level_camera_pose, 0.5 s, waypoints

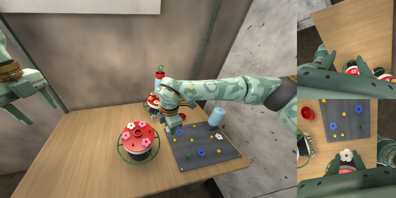R 94 378 271, 14 99 5, 30 0 -95, 36. L -339 224 219, 0 100 1, 31 -1 95, 60. Base. Head 0 38. Camera 541, 0 61 79, 100 0 0
R524595318514599505530500405036 L415556305500600501531499595060 B500500500 E500500

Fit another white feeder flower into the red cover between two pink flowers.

R488588304514599504523500403026 E499500
